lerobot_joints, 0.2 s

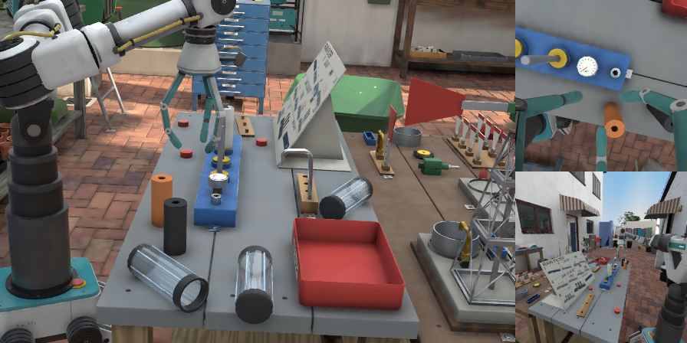R joints 115 112 -89 115 -88 111 -47, 273 -524 163, -1 1 -100, -64 -77 0, 59, tips 0 -36 199, 31 18 199, -31 18 199. Torso joints 280. Base. Camera -129 -1680 574, 40 85 -36, 91 -40 6
{"j1.pos": 114.6, "j2.pos": 111.5, "j3.pos": -88.5, "j4.pos": 114.5, "j5.pos": -88.3, "j6.pos": 110.7, "j7.pos": -46.8, "grip.pos": 34, "thumb_x.pos": 0.0, "thumb_y.pos": -36.3, "thumb_z.pos": 199.4, "index_x.pos": 30.9, "index_y.pos": 18.5, "index_z.pos": 199.0, "middle_x.pos": -30.9, "middle_y.pos": 18.5, "middle_z.pos": 199.0, "t1.pos": 280.4, "forward.pos": 0.0, "left.pos": 0.0, "turn_left.pos": 0.0}

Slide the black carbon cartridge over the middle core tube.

{"j1.pos": 111.2, "j2.pos": 118.8, "j3.pos": -86.6, "j4.pos": 109.2, "j5.pos": -92.1, "j6.pos": 109.0, "j7.pos": -60.2, "grip.pos": 34, "thumb_x.pos": 0.0, "thumb_y.pos": -35.7, "thumb_z.pos": 199.6, "index_x.pos": 31.1, "index_y.pos": 18.6, "index_z.pos": 199.0, "middle_x.pos": -31.1, "middle_y.pos": 18.6, "middle_z.pos": 199.0, "t1.pos": 280.7, "forward.pos": 0.0, "left.pos": 0.1, "turn_left.pos": 0.0}
